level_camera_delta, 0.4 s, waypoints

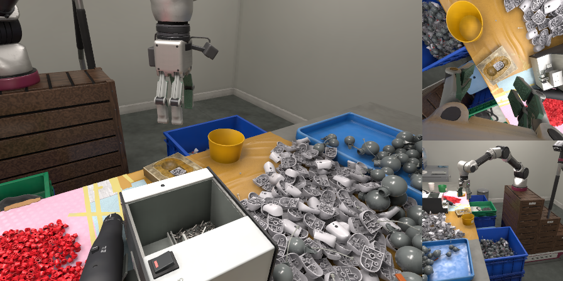R -69 207 511, 1 100 0, -18 0 -98, 80. Camera 1131, 2 48 88, 100 -3 0

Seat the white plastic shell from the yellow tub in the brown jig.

done
